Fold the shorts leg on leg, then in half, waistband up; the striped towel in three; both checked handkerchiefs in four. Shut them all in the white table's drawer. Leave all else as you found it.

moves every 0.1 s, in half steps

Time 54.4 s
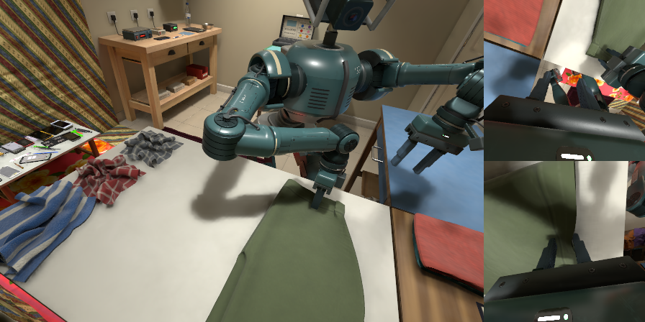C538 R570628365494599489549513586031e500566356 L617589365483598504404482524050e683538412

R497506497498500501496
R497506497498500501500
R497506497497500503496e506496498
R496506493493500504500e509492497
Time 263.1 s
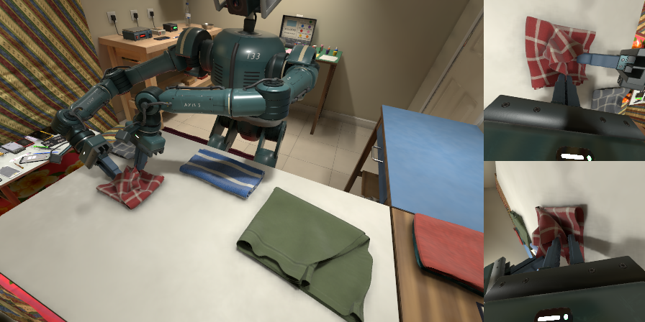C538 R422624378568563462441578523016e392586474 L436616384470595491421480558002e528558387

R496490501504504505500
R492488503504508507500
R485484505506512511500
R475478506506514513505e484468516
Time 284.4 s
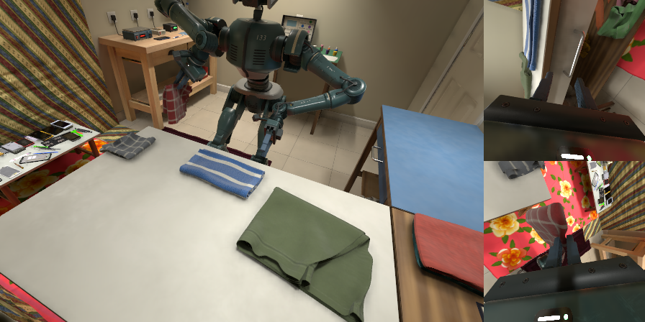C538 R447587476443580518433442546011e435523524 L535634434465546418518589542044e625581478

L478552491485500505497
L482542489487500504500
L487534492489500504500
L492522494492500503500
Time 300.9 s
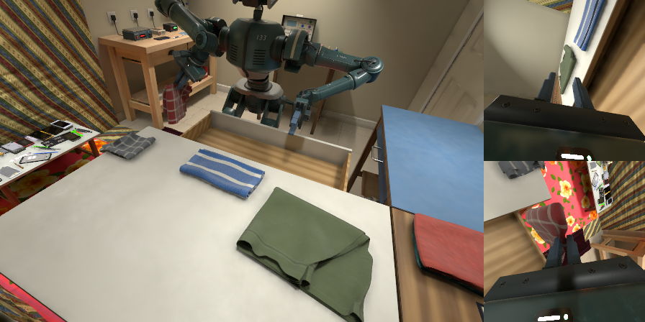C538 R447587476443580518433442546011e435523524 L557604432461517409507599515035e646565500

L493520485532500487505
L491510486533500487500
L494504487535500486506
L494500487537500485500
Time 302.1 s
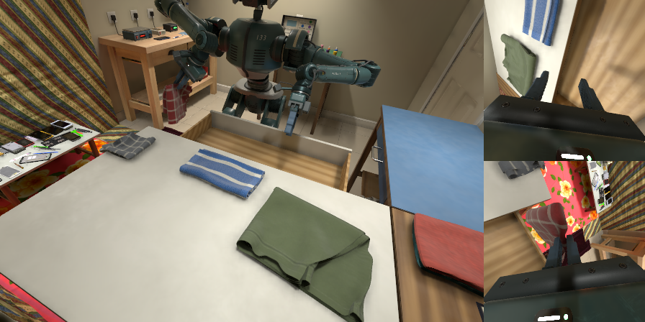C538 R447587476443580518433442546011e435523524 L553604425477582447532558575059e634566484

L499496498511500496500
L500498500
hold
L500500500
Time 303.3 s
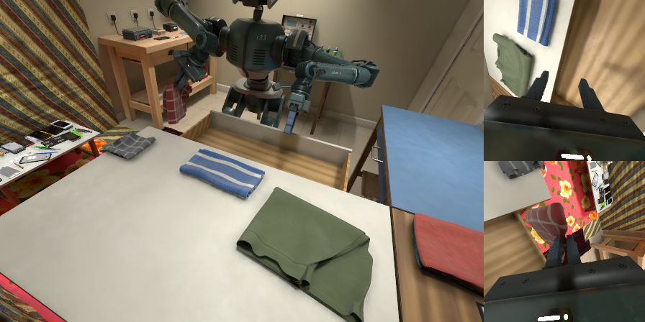C538 R447587476443580518433442546011e435523524 L553604424479585451533553578059e633566482

B501502500
B502507500
B503514500
B505521501
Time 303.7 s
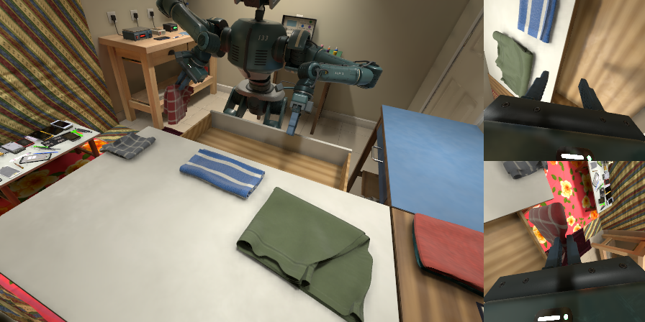C538 R450587474443580518433442546011e438523522 L556604422479585451533553578059e635566480

B506527501
B508532501
B508534500
B508535500
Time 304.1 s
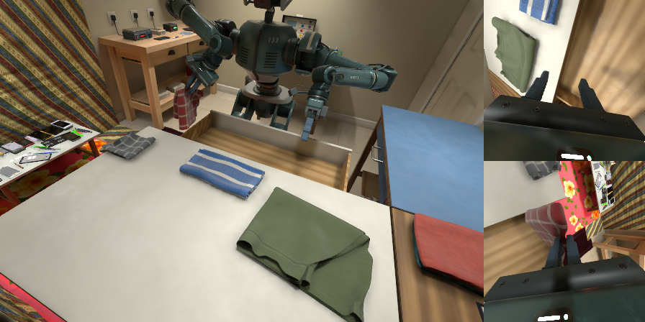C538 R460587467443580517433442546011e448523515 L565604415479585451533553578059e645566473

B507533501
B507530501
B506526501
B505520500
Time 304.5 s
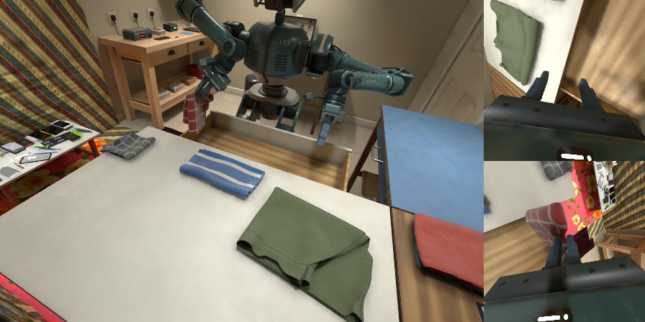C538 R472587458443580517433442546011e459523507 L577604407479585451533553578059e656566465

B503512500
B501505500
hold
hold
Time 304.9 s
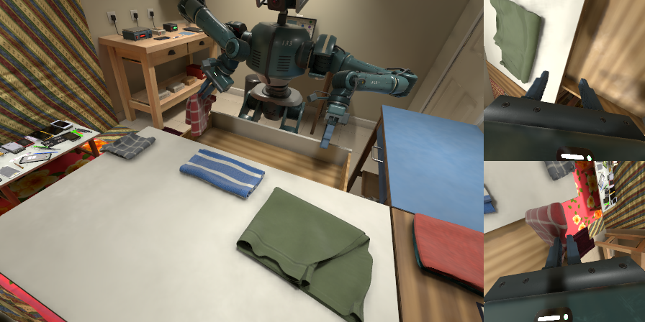C538 R473587457443580517433442546011e462523505 L579604405479585451533553578059e659566464

hold
hold
hold
hold
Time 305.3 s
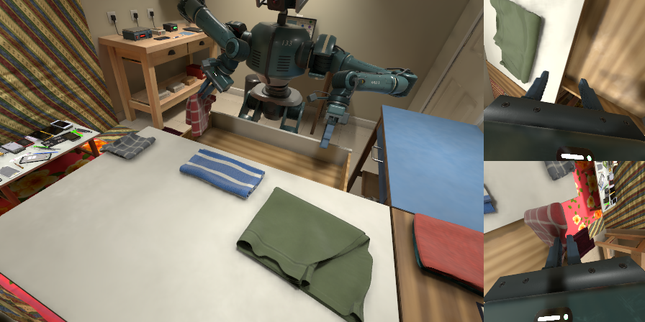C538 R473587457443580517433442546011e461523505 L579604405479585451533553578059e659566464

hold
hold
hold
hold
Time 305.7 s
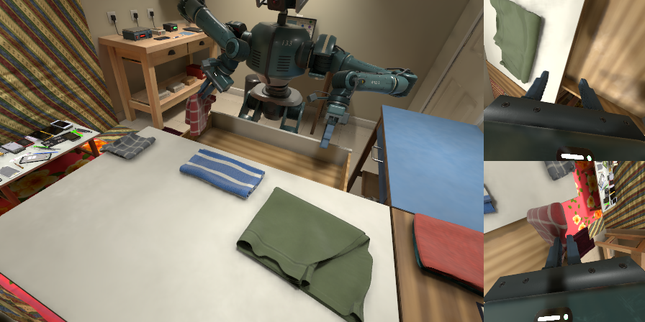C538 R473587457443580517433442546011e461523505 L579604405479585451533553578059e659566464

hold
hold
hold
hold
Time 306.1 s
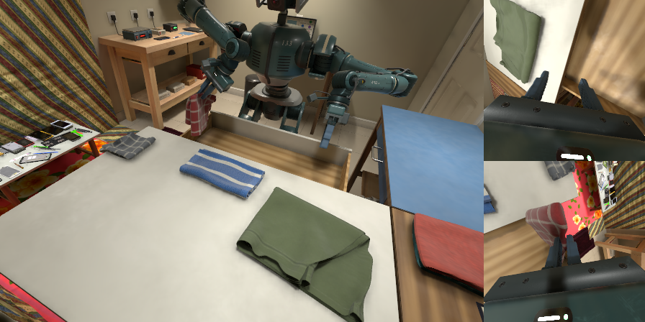C538 R473587457443580517433442546011e461523505 L579604405479585451533553578059e659566464

hold
hold
R501502504
R501504510
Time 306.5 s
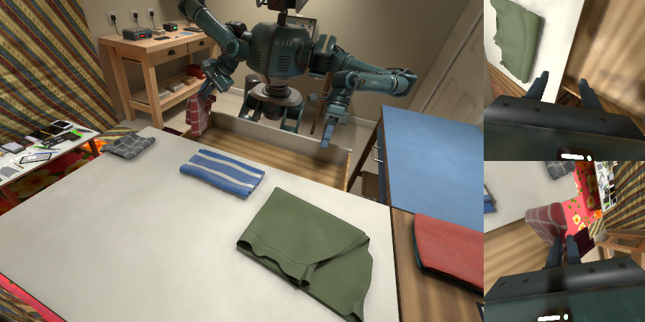C538 R473588457443580517433442546011e461523505 L579604405479585451533553578059e659566464

R503506520501500497500
R504508530
R507514540501498497500
R512520547503498495500
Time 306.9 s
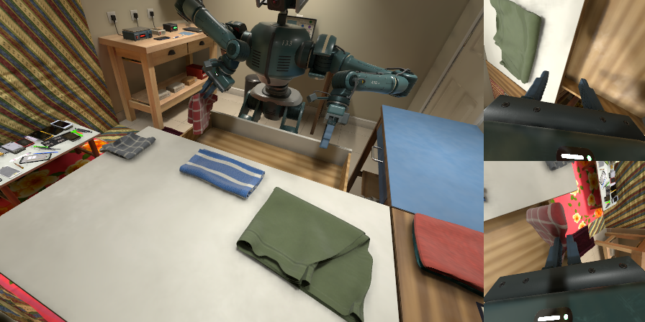C538 R474590463444581517432442545011e458523507 L579604405479585451533553578059e659566464

R513526551503498495500
R513528551503498495500
R515532550503498495500
R515532545504500494500
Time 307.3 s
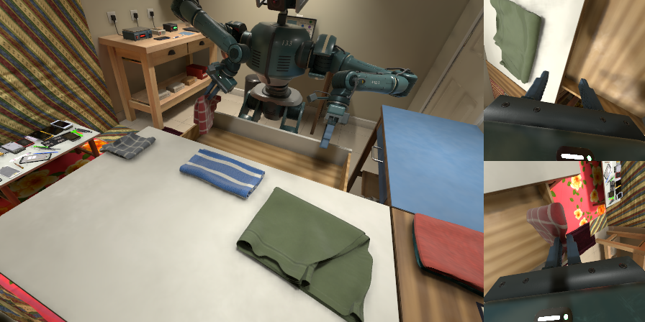C538 R478596474447583518428445542011e454524510 L579604405479585451533553578059e659566464

R515534544504500494500e491506503
R513536540503498495500
R515538537503498495500
R514540535503498495500
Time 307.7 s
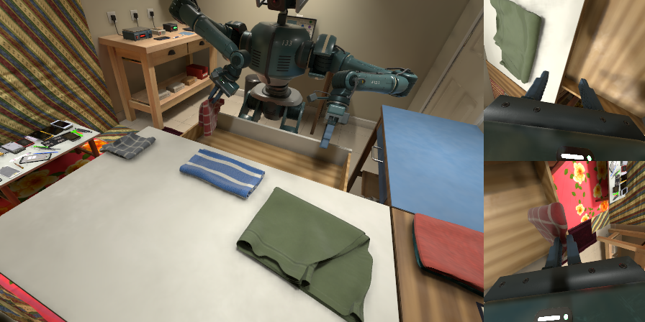C538 R481604482449584519426446541011e452526510 L579604405479585451533553578059e659566464

R515542533504498494500
R517544532505498496500
R520548527504498499500
R523554524504498499500
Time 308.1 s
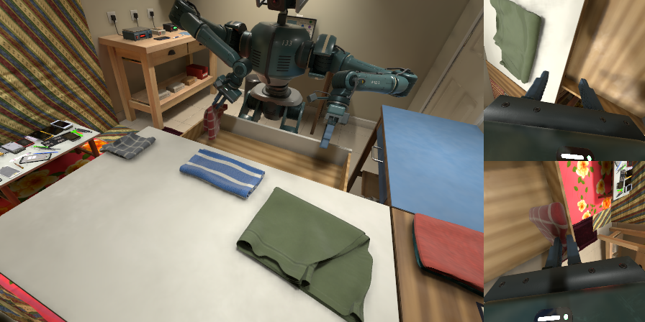C538 R484614489451585520424447538011e452531507 L579604405479585451533553578059e659566464

R525552517505496496500
R525552513e522528471
R528546503502498499500
R532542494
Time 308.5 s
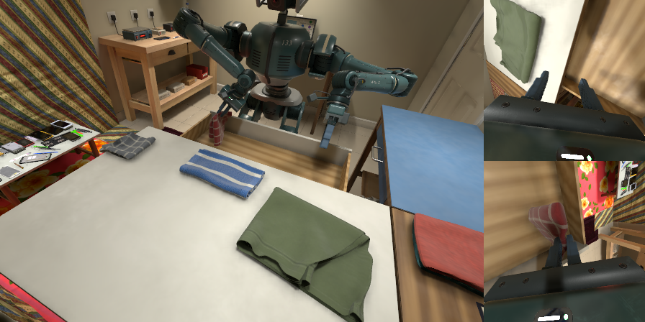C538 R489623491451585522423447535011e457537501 L579604405479585451533553578059e659565464

R542538486503500501500
R549536481
R554534478
R554532478
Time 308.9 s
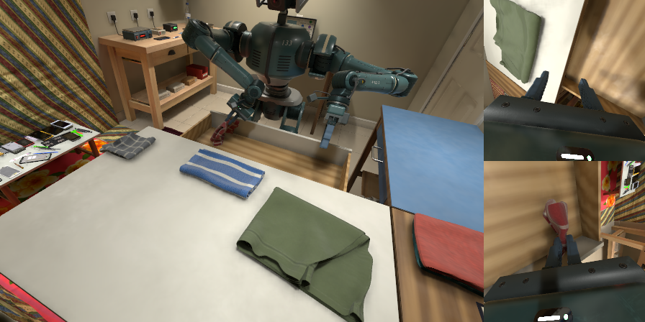C538 R499631487451584523424446535011e466544493 L579604405479585451533553578059e659566464

R550528479500498500500
R545522483502498499500
R537518485
R530514488
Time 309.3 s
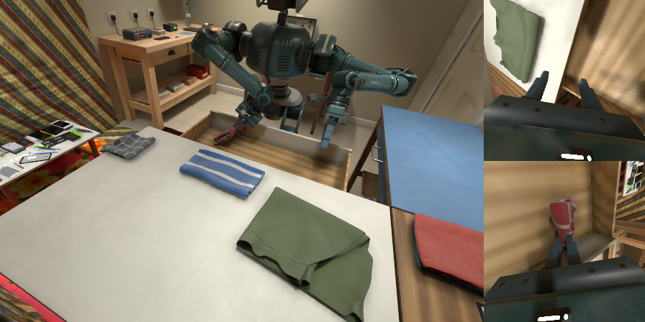C538 R509636483451584523423445533011e475550489 L579604405479585451533553578059e659566464

R520510491
R513506494
hold
hold
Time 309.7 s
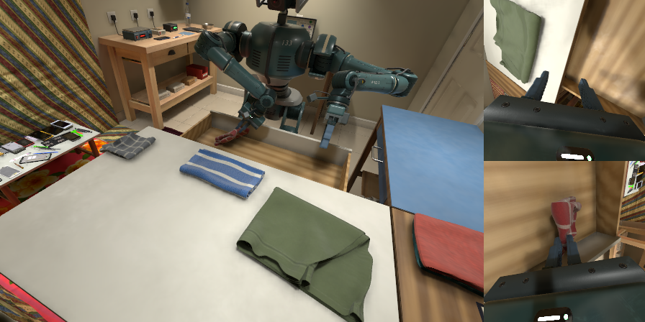C538 R511637482451584523423445533011e478551488 L579604405479585451533553578059e659566464

hold
hold
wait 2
R498500501
hold
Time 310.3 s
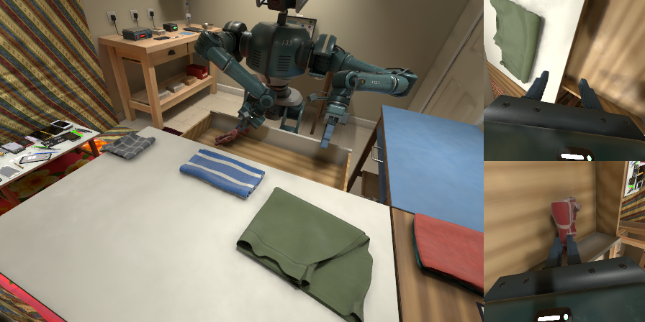C538 R511637482451584523423446533011e478551488 L579604405479585451533553578059e659566464

hold
hold
R503502497
R509504495
R518508492
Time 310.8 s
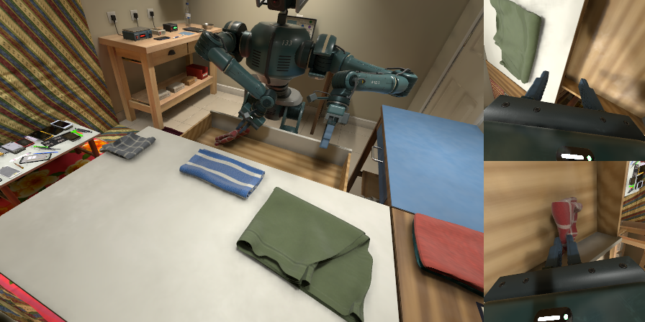C538 R512638481451584523423446533011e478552488 L579604405479585451533553578059e659566464

R526510489
R533514487499500498500
R537518485
R538522483499500498500
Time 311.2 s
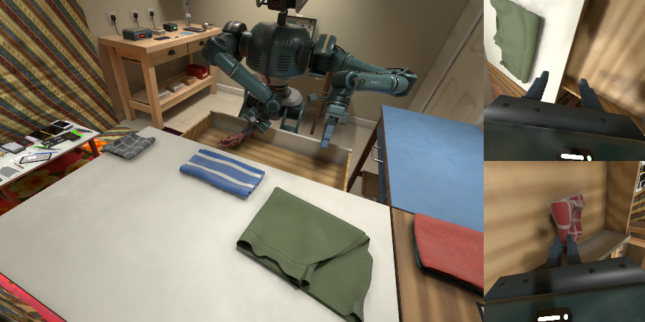C538 R519641478451584523423446533011e484555486 L579604405479585451533553578059e659566464

R538522483499500498500
R537522483499500496500
R535520484498500494500e516536499 Le500502500
R535522486497500492500e510540499
